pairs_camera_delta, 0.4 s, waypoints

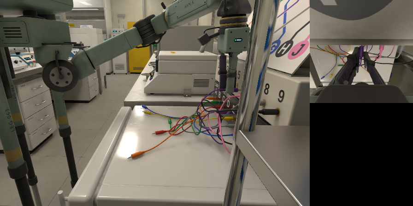R 203 -48 516, 6 94 33, -4 33 -94, 10. Base. Camera 309, 0 -94 -33

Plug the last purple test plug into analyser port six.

position x=+14 y=+1 z=-1 rotation rx=+0.0 ry=+0.1 rz=+0.0 grip=-10
